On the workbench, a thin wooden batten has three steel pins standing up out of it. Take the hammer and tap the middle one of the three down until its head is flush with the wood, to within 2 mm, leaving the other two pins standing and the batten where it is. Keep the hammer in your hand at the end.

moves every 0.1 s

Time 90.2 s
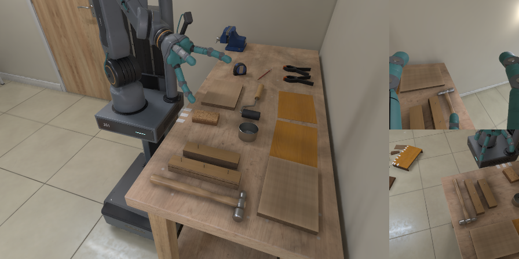C539 R505568389564528429423523440142t500418647i571541647m429541647e419510484

R499499500t500501500i499500500m501500500
R497504496500500504500t500512500i490494500m510494500
R494511491501500511500
R491518486503499518500t500511499i491495499m509495499
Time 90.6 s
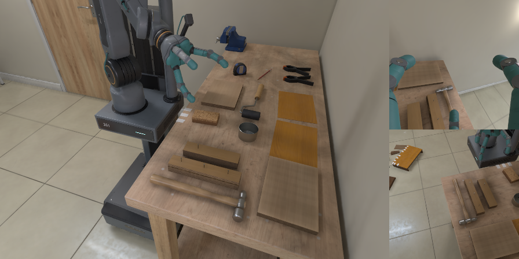C539 R504570388562533429422518440126t500429647i561535647m439535647e420510483

R490523483504498521500t500507499i491495499m509495499
R489526482505498522500t500506500i490495500m510495500
R489528481505498522500t500505500i490494500m510494500
R489529480506497523500t500506500i489494500m511494500
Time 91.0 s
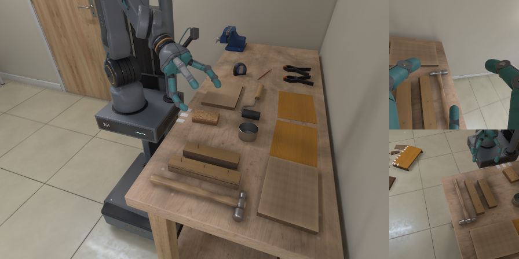C539 R501579382554550432421503439104t500437647i551529647m450529647e424509479

R488532480507496523500t500507500i490494500m510494500
R488533480508495523500t500508500i490494500m510494500
R488534480509494522500t500508500i490494500m510494500
R489535480510493522500t500509500i496497500m504497500
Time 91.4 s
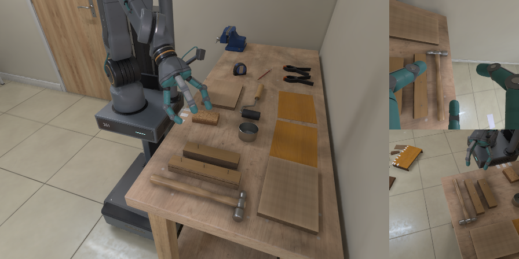C539 R497590376543568440426489434080t500446646i539522647m461522647e429510471

R489537480511492521500t500509500i496497500m504497500
R489538481512492521500t500510500
R490538482513492520500t500504500i493496499m507496499
R491539483513491519500t500515497i478487493m522487493
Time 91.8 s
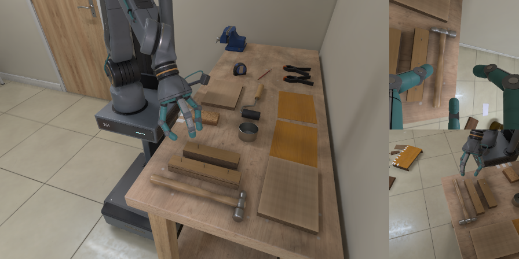C539 R494601371532581452434482427069t500456647i536520646m464520646e437512459

R491540483514490519500t500505499i494497499m506497499
R491540484515489518500t500501500i505503501m495503501
R492540485515489517500
R493540487515489515500i508505502m492505502
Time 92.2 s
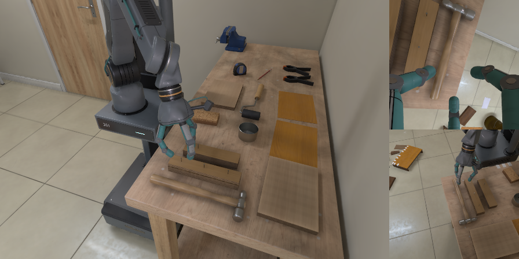C539 R491616366517594471448483416062t500459646i533519646m467519646e444518445

R494541488516489514500t500499501
R495541490516488513500
R495540491517488512500
R496537493515490510500
